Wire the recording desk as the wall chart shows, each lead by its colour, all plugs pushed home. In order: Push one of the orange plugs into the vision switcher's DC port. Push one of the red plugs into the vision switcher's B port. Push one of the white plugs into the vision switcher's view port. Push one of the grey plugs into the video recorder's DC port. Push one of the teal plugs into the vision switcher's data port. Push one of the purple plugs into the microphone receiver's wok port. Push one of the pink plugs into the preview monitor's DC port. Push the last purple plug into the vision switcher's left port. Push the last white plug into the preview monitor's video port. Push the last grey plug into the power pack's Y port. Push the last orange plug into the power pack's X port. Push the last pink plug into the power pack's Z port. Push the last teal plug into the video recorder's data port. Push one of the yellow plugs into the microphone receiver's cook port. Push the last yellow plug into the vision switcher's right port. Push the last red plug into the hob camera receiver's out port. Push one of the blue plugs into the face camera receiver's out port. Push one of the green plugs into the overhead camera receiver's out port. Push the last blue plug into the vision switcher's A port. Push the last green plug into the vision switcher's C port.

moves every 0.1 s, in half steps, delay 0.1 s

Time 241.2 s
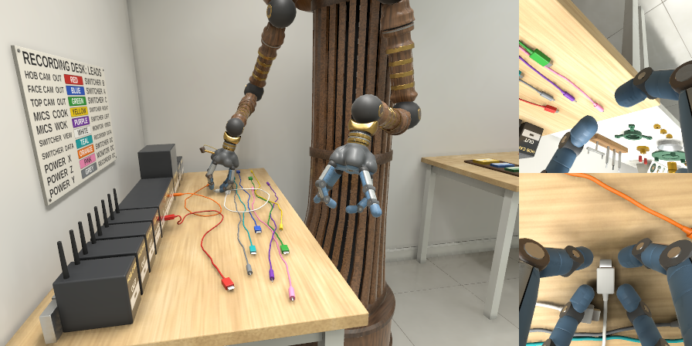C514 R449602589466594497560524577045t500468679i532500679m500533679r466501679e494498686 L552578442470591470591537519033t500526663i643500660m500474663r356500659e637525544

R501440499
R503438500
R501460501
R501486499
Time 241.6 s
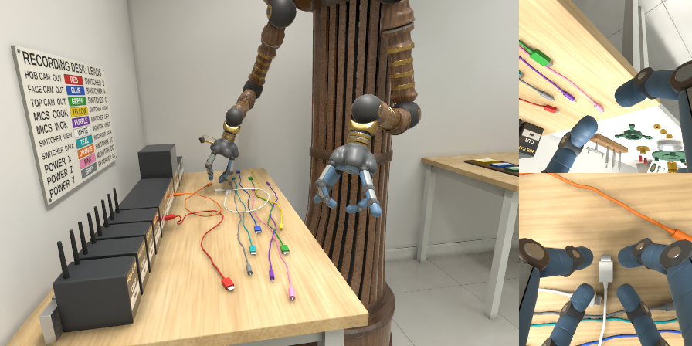C514 R449590589466594497560524577044t500468679i532500679m500532679r468500679e493495690 L552578442470591470591537519033t500526663i643500660m500474663r356500659e637525544

hold
hold
hold
hold
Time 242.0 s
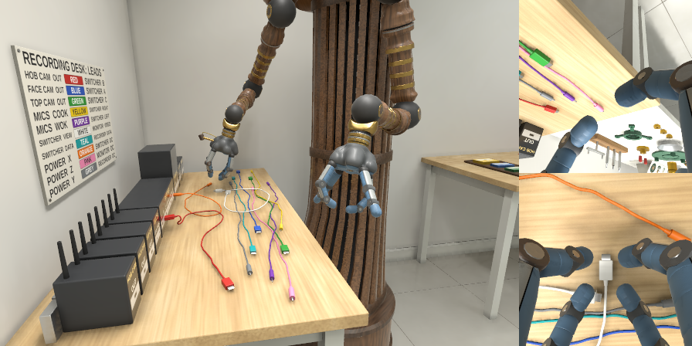C514 R449588589466594497560524577044t500468679i532500679m500532679r468500679e492494690 L552578442470591470591537519033t500526663i643500660m500474663r356500659e637525543

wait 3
R511504477494506503500t500502499i498500499m500498499r503500499e520522486
R521510450489514506500t500505498i493500497m500493497r508500497
R531512429482518507500t500501499i499500499m500498499r502500499
R536512415477522509500t500503499i496500498m500496498r504500498
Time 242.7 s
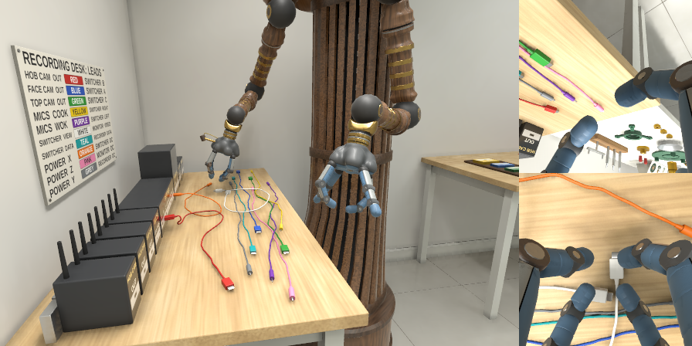C514 R451590584464593495563528572040t500470678i530500678m500530678r471500678e496499687 L552578442470591470591536519033t500526663i643500660m500474663r356500659e637525543

R541510408475524509500t500504499i495500498m500494498r505500498
R542504406475522509500i494500498r506500498
R543500408473520507500
R543496411472518506500t500495502i505500503m500506503r494500503
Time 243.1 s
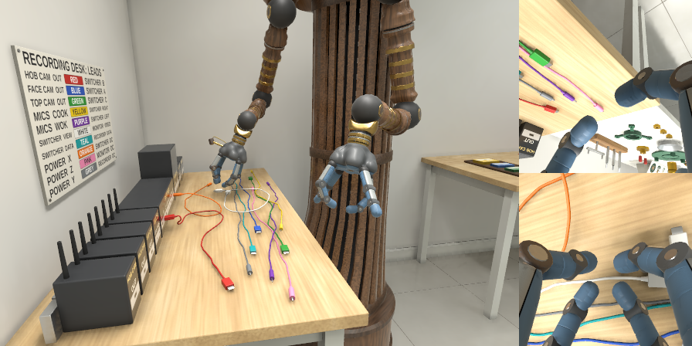C514 R458592564457589485572544554029t500475677i524500676m500524676r477500676e506510676 L552578442470591470591537519033t500526663i643500660m500474663r356500659e637525543

R546492411470518504500
R549488414470516504500t500496502i506500503
R551484415469514506500
R551480418467512504500
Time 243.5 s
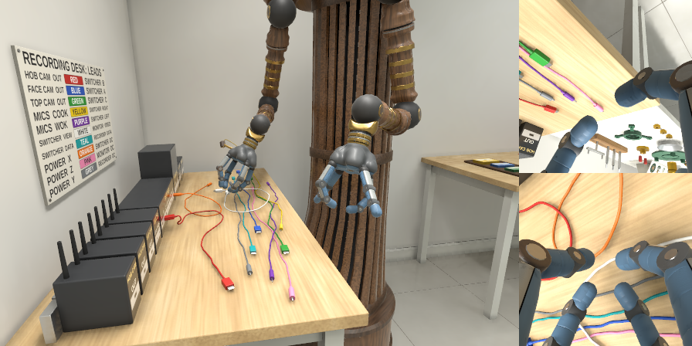C514 R468590544451583473576556533039t500470679i529500678m500529678r472500679e514517666 L552578442470591470591537519033t500526663i643500660m500474663r356500659e637525543

R552476422466510503500
R553474426466506503500
R556474435465502504500
R555474447465498504500
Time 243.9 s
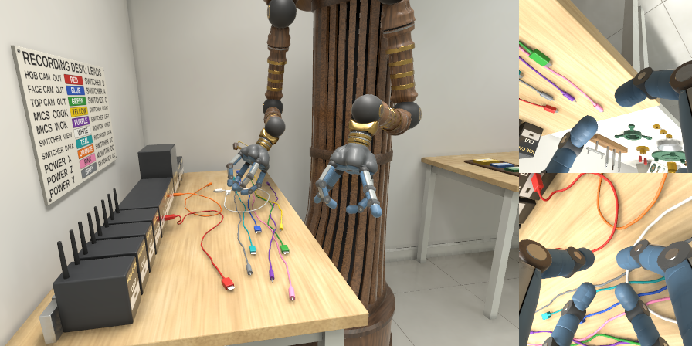C514 R479585526446573458576564512040t500470679i530500679m500529678r471500679e518520659 L552578441470591470591537519033t500526663i643500660m500474663r356500659e637525543

R551476466465492504500
R547478481466486506500
R540480500469482509500
R533480513472478509500
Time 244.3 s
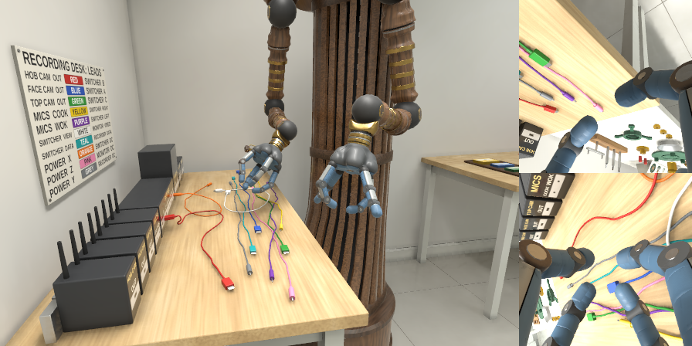C514 R490579516446557438574568498040t500470679i530500679m500529678r471500679e520519661 L552578441470591470591537519033t500526663i643500660m500474663r356500659e637525544

R524480518472478509500
R520478517472478509500e492472548
R518476510470478507500
R520474500470478504500
